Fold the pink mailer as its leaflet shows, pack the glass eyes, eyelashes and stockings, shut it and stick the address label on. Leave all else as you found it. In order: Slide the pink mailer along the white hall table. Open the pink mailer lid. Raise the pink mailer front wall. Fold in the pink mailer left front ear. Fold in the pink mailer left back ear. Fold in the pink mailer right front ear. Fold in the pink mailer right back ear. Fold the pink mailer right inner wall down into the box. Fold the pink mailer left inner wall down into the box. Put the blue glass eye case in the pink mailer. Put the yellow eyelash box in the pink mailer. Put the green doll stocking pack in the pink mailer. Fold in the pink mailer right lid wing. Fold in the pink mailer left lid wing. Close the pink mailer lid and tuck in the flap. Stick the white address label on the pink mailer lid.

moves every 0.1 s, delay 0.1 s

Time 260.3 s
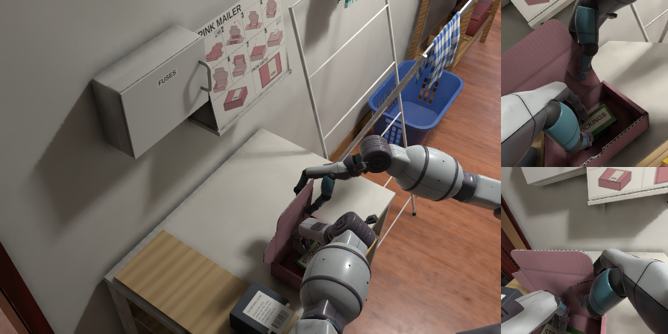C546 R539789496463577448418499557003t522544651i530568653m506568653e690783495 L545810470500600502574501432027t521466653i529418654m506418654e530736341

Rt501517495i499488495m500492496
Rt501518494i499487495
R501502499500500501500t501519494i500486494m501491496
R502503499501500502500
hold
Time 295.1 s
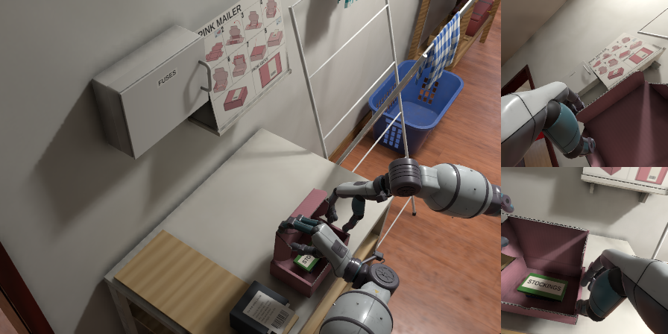C546 R565803493476593473429502570030t522533653i529584654m506584654e708786490 L528777459424547544539588473050t521478653i530407654m505407654e533740328

Rt493488502 L519492520498507491500e496494509
L518490522498506490500e495494511
L515490520497505490500e495494511
L512491516497504491500e496495509
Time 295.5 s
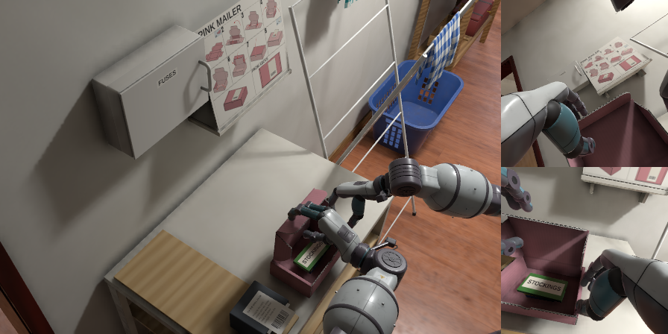C546 R565802493476593473429502570030t522533653i529584654m506584654e708786490 L536774468435558549548581467050t521478653i530407654m505407654e532738331

Rt493488501 L509493512498503493500e497496507
L505496507499502496500
hold
hold
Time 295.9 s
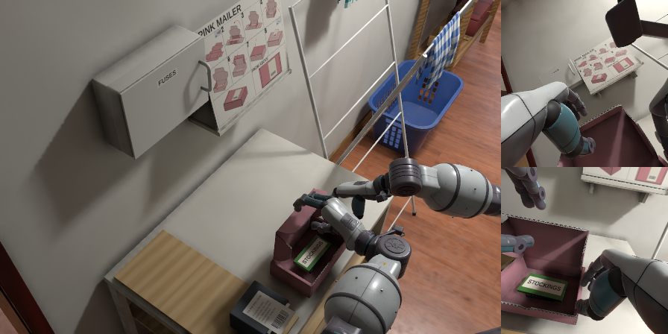C546 R565802493476593473429502570030t522533653i529584654m506584654e708786490 L540771472442565550553576463050t521478653i530407654m505407654e530736335

hold
Lt500497500i500502500m500503500
Lt500495500i500504500m500505500
hold
Lt500496500i500504500m500505500
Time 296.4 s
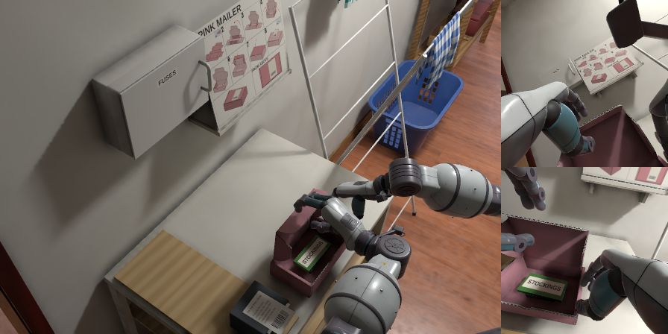C546 R565803493476593473429502570030t522533653i529584654m506584654e708786490 L540771472442565550553576463044t521474653i530409654m506410654e530736335

Lt500497500i500503500m500505500
Lt500497500i500503500m500505500
Lt500496500i500503500m500505500
Lt500496500i500503500m500505500
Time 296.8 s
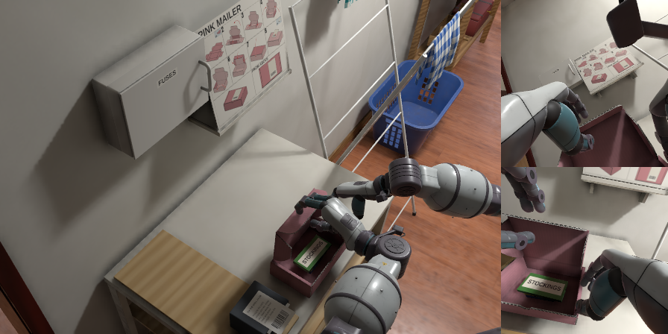C546 R565803493476593473429502570030t522533653i529584654m506584654e708786490 L540771472442565550553576463035t521471653i530413654m506416654e530736335

Lt500496500i500503500m500505500
Lt500496500i500503500m500505500
Lt500496500i500503500m500505500
Lt500496500i500503500m500505500
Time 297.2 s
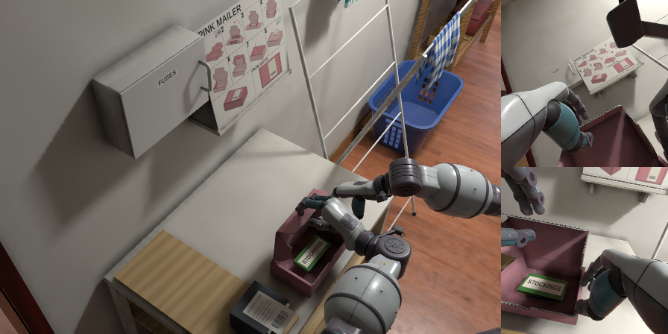C546 R565803493476593473429502570030t522533653i529584654m506584654e708786490 L540771472442565550553576463025t522466653i530417654m506423654e530736335

Lt500496500i500503500m500505500
Lt500496500i500503500m500505500
Lt500496500i500503500m500505500
Lt500496500i500503501m500499500
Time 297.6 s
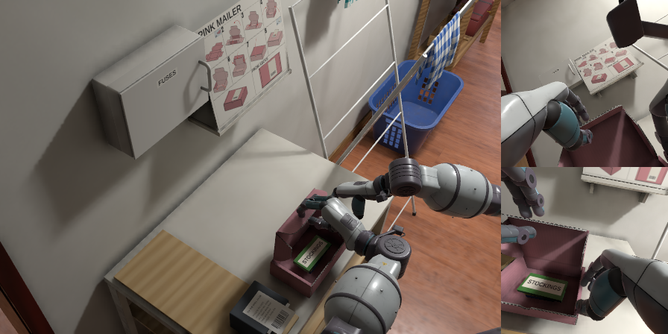C546 R565803493476593473429502570030t522533653i529584654m506584654e708786490 L540771472442565550553576463016t522461653i530421654m506428655e530736335

Lt499496500i500503501
Lt499496500i500505500
Lt500496500i500507500
Lt500495500i500506500
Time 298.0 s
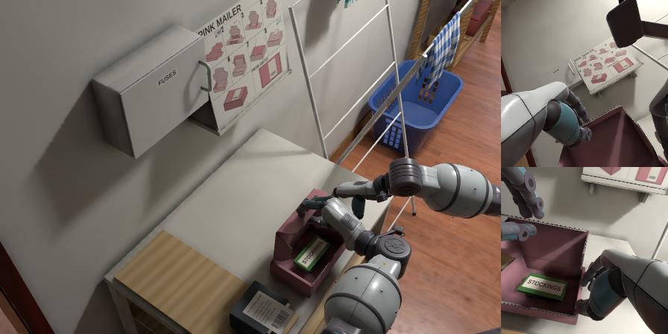C546 R565803493476593473429502570030t522533653i529584654m506584654e708786490 L540771472442565550553576463009t521456653i530426655m506427655e530736335

Lt500496500i500506500
Lt500496500i500502499
Rt493487500 Lt500496500
Lt501492497i500508497m500503499
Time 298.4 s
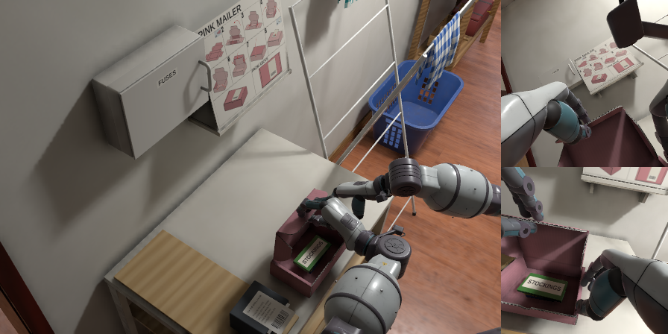C546 R565803493476593473429502570030t522533653i529584654m506584654e708786490 L540771472442565550553576463003t521452654i530430655m506427655e530736335

Lt502484493i500515495m501506497
Lt503477490i499520493m501509497
Rt493489502 L500502501m501507497
L501505501500500501500m500505498
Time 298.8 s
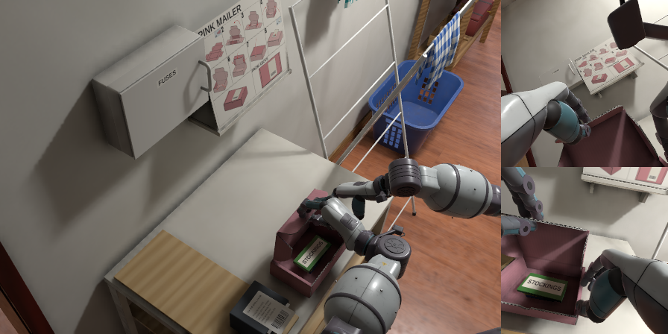C546 R565803493476593473429502570030t521532652i529584654m506584654e708786490 L540771472442564550553576463000t522450652i530432655m506430654e530736335

L501508501501500502500
Rt493489502 L501510501501501503500
L501513501502501504500
L501517501503500505500
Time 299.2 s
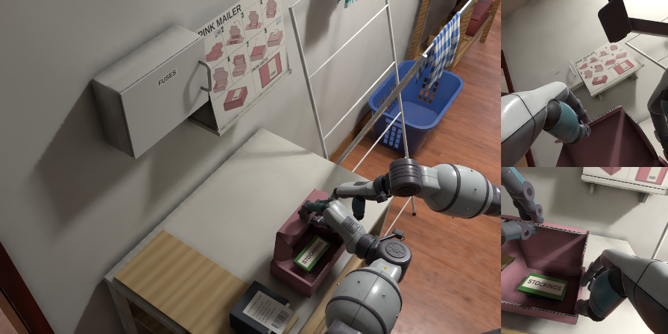C546 R565803493476593473429502570029t521534653i529584654m506584654e708786490 L541772472439560552549580465000t521451653i529432655m506430654e531738335

L501519502503500504500
L500519502502500503500e504508504
L500517503
L499514503
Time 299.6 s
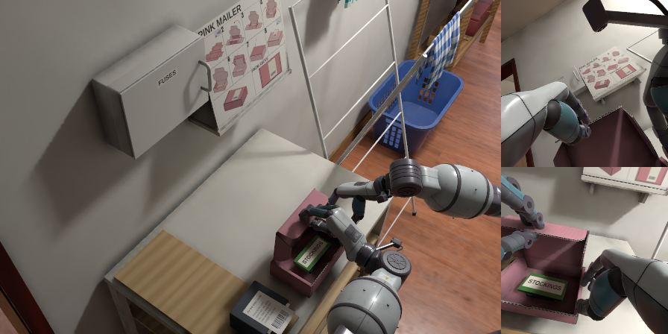C546 R565803493475593473429502570028t521535653i529584654m506584654e708785490 L541776472434551555542586471003t521452653i529431655m506427654e534742335

L499512503498501497500
hold
Rt494487501
hold
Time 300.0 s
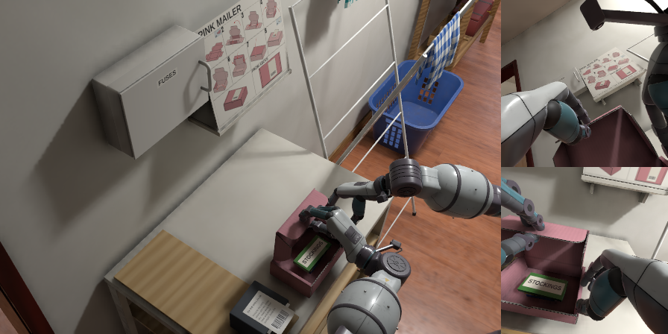C546 R565803493476593473429502570028t521535653i529584654m506584654e708785490 L541776472434550556541587472003t521453653i529430655m506427654e534743336

Rt494486501 L499511503t502487496i500510497m500505499
Rt493486502 L500512502t500499500i500501500m500501500
L501512501t500500499i500500499m500500499
L501509501t500499499i500501499m500501499
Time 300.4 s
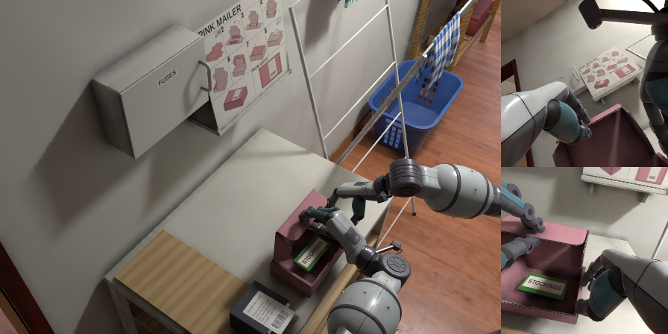C546 R565803493476593473429502570029t522534652i529584654m506584654e708786490 L541777472434551555542586471008t521455654i529429656m505425654e534743336

L502506501t500498499i500501499m500502499
L502506500t500498499m500502499
L502506500t501502499i500498499m501498499
L502506500t501507499i500492499m501494500
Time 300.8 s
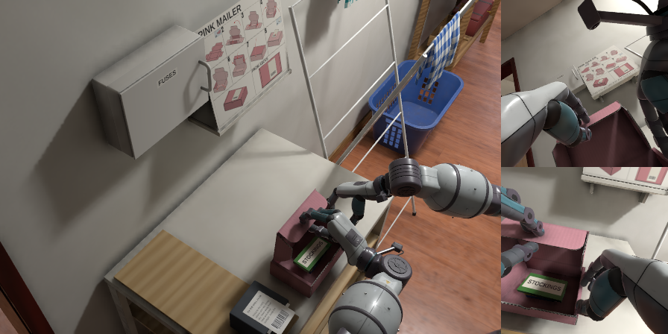C546 R565803493476593473429502570030t521533653i529584654m506584654e708786490 L542779471435552555543585470014t520458654i529426656m505421654e535744335

L502505500t501511499i501489498m501489500
L502505500t500511500i501487498m501487500
L502505499t500506500i501490498m500490499
L502505499m500493500
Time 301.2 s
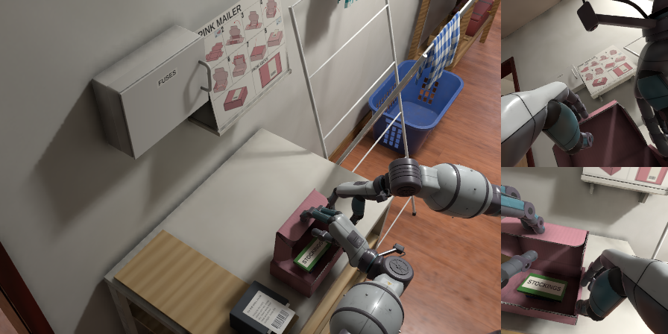C546 R565802493475593473429502570030t521533653i529584654m506584654e708786490 L544781471435553555544585470038t521469653i530412654m506408654e535744335

L501504499i500499500m500499500
L501504499i500503501m500504501
L500505500500500500500i500505501m499505501
L498508502500500501500i500506501m499506501
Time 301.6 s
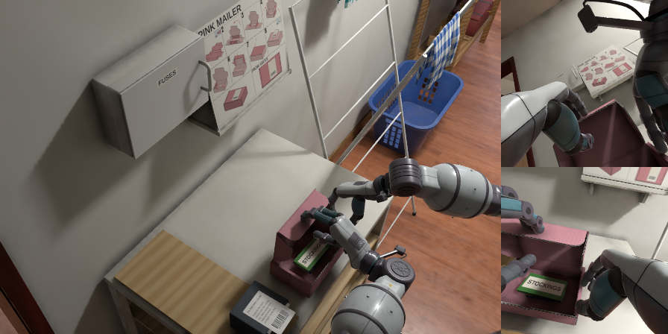C546 R565802493475593473429502570030t521533653i529584654m506584654e708785490 L544781470436553555544585470043t521470653i530408653m506405654e535745335

L495510504501500502500i500506501m499506500e500502505
Rt494488501 L493511505501500502500i500505500
L492512506501500502500i500504500m500506499
L492511505501500501500
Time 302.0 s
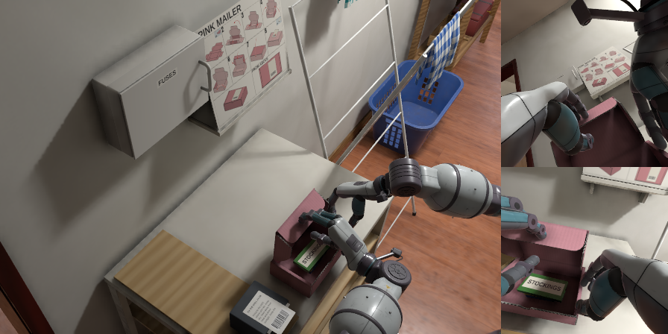C546 R565803493475593473429502570030t522533653i529584654m506584654e708786490 L543784471433549556540587471038t521470653i530415655m505407655e536746336

L494509504501500500500i500501500
Li500499500m500506498
hold
hold
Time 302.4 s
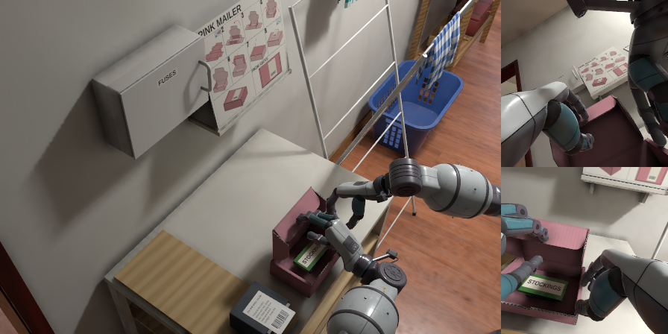C546 R565803493476593473429502570030t522533653i529584654m506584654e708786490 L541786472433548557539588473036t521470653i530416655m505410654e536747337

L496504502500500500500m501504499
L494506504501500501500
L492507506501500501500
L492508506501500501500m500503500
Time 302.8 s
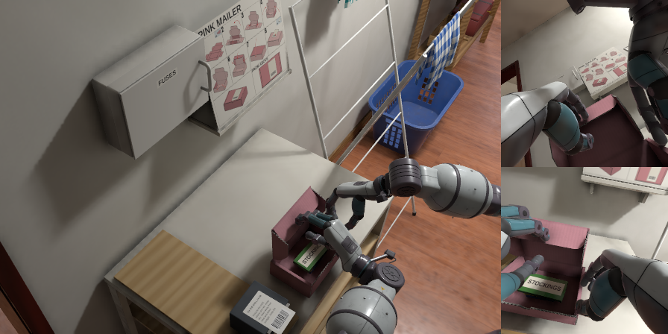C546 R565803493476593473429502570030t522533653i529584654m506584654e708786490 L540787473432546557538589474036t521469653i530415655m506411654e537748338

L492507506501500501500m500502500
Rt494489501 L493507505500500501500e499499506
Lm500501500
hold
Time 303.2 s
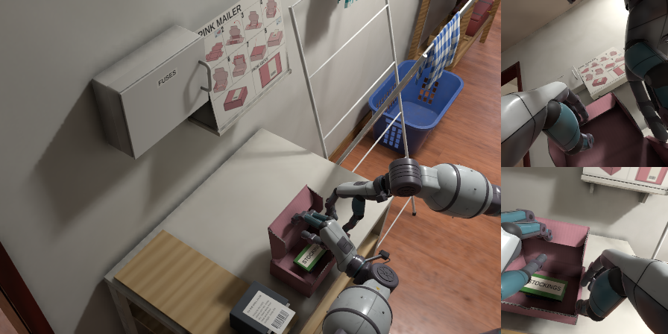C546 R565803493476593473429502570030t522533653i529584654m506584654e708786490 L537789475431544557536590475036t521469653i530415655m506411654e537748340

Rt494489502 L498502501500500499500m500501501
R501512498 Lm500501501
Lm499500500
Lm499500500
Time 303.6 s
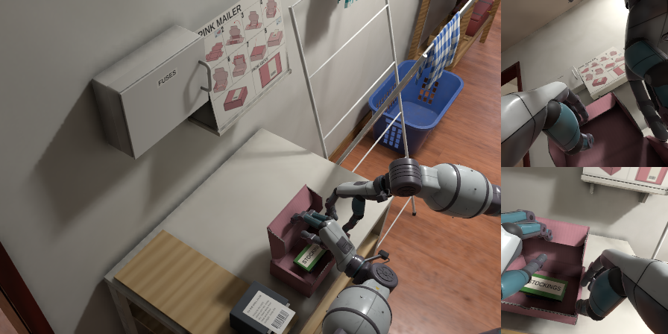C546 R565802493476593473429502570030t522533653i529584654m506584654e708786490 L537789475431544558536590475036t521469653i530415655m506411655e537748340

hold
L499502501
hold
hold
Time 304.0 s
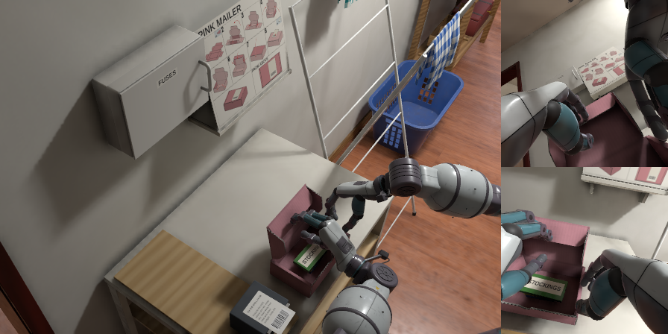C546 R565802493476593473429502570030t522533653i529584654m506584654e708786490 L537789475431544558536590475036t521469653i530415655m505410655e537748340

Rt495489501 L498502501
Lm501500500
hold
hold
L499502501
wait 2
L504497498499500498500t500504500i500496500m499496500
Rt494488501 L509492494497500496500m499495500
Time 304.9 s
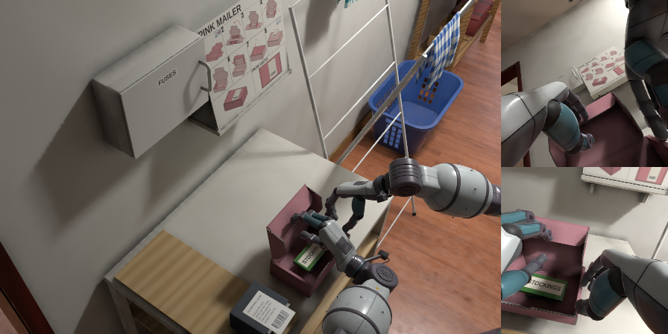C546 R565803493476593473429502570030t522533653i529584654m506584654e708786490 L537789475431544557536590475037t521470653i530415655m506409655e537748340

L512487491496501495500m500495500
L512483489495501494500e494489489
Rt494489501 L511479490495500492500i500499500m500501500e492487490
L510476493494500491500m500503500e492486493
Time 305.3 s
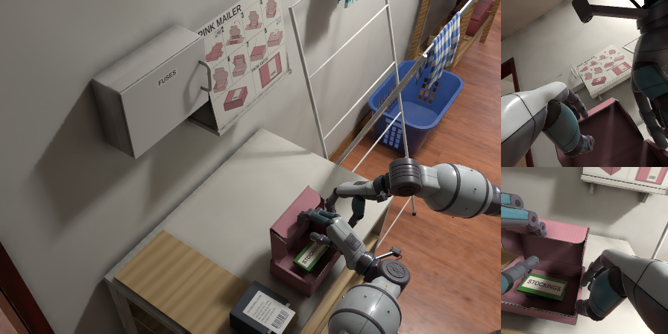C546 R565803493476593473429502570030t522533653i529584654m506584654e708786491 L543782471435553555543585469045t521473653i530411655m506404655e535745336

L506475497492500490500m500504500e492485495
L502474501491500488500m500503500e490482499
L496474506489500484500m500503500e487476505
L489472511486500481500m500503500e484470509
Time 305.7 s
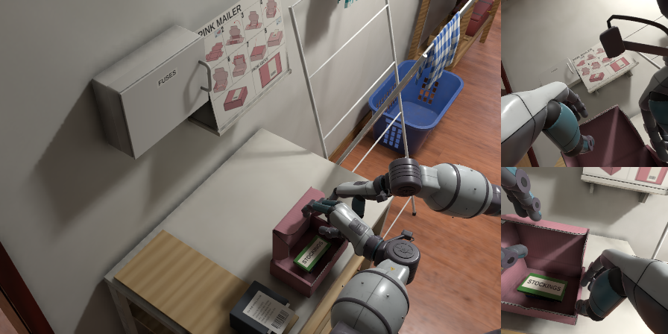C546 R565803493476593473429502570030t522533653i529584654m506584654e708786490 L546772469446570547557572460044t521473653i530411655m506408655e532738334

L486472513486500481500e484468511
L485478513487500483500e487470512
Rt494490501 L481491515488500484500e490476512
L477501517489500485500e492482512
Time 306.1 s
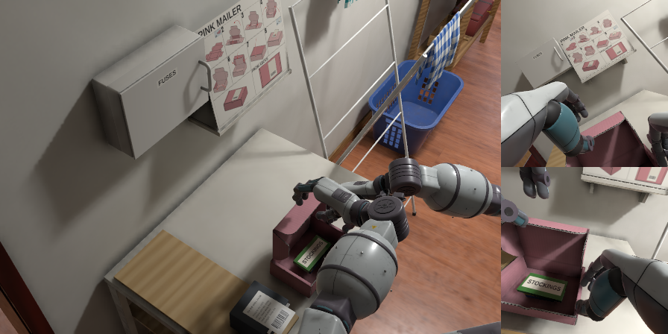C546 R565803493476593473429502570030t522532653i529584654m506584654e708785490 L541762474467589532572545448042t521473653i530411655m506410655e525726338

L478507515491500487500e494488511
L482506513494500490500e496491509
L490504508497500495500
hold
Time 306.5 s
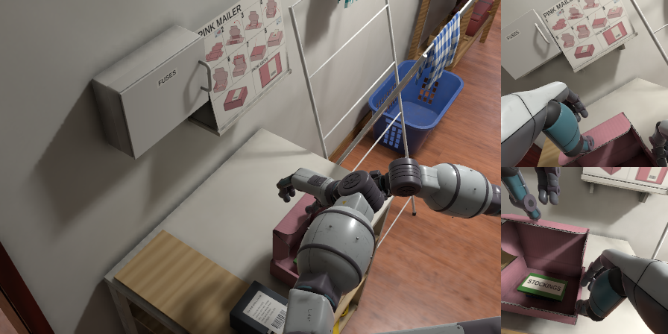C546 R565803493476593472429502570030t522533653i529584654m506584654e708786491 L533765480483596520578526444042t521473653i530411655m506410655e523720343

Rt494491501
hold
L499502500
L499508500
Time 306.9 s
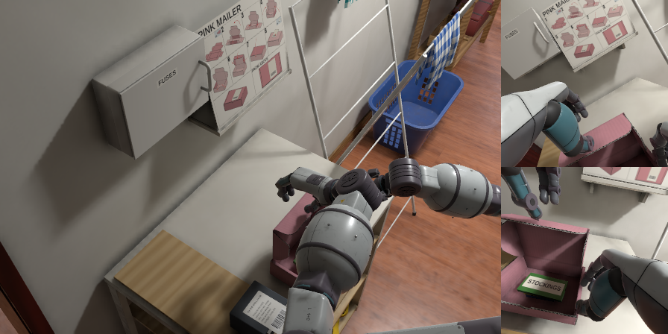C546 R565803493476593473429502570030t522533653i529584654m506584654e708786490 L533765480483596520578526444042t521473653i530411655m506410655e523719344

L501514499
L506517496
L510516493
Rt494491501 L513516490
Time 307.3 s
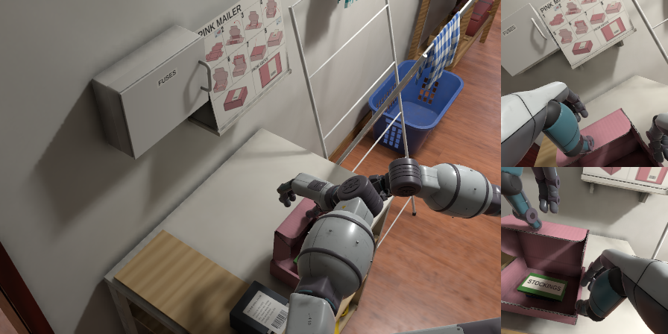C546 R565803493476593472429502570030t522533653i529584654m506584654e708786490 L535770478483596520578526444042t521473653i530411655m506410655e523722343

L515515489e503506493
L515516490e503506494
Rt494492502 L514516490e503508494
L514520490t501500501
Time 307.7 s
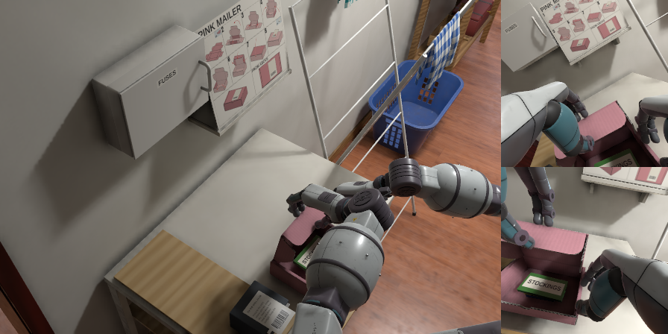C546 R565803493476593473429502570030t522533653i529584654m506584654e708785490 L541776474483596521578526444043t521473653i530410655m506410654e525725340

L513520491i500501500m500501500
L511520492500501500500
L509522493m500502500
Rt495491501 L507521494500500500500
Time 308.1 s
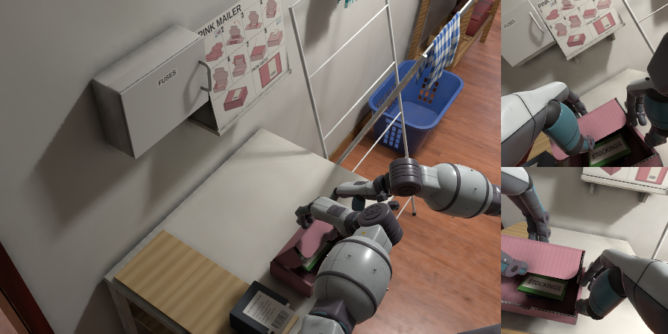C546 R565802493476593472429502570029t522534654i529584654m506584654e708785491 L547784469483596521578526443043t521473654i530410655m506410655e527730338

L505518496e503507498
L503511498i500501500
Rt495490501 L500506500500500500500t500499499
hold
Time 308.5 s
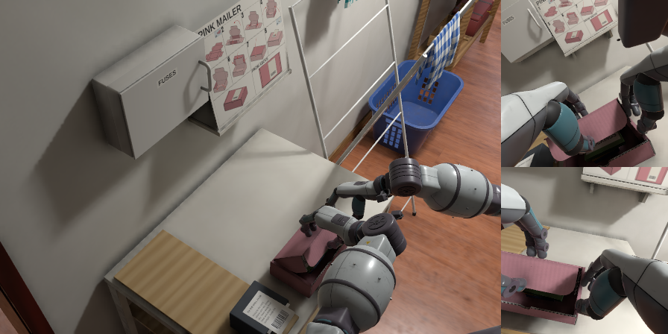C546 R565802493476593472429502570029t522534654i529584654m506584654e708786491 L550789468482596522578527443044t522475654i530410655m506410655e529733336

Lt500498499i500501500
hold
hold
L499508499500500501500t500497500
Rt494490500 L501515498501500502500
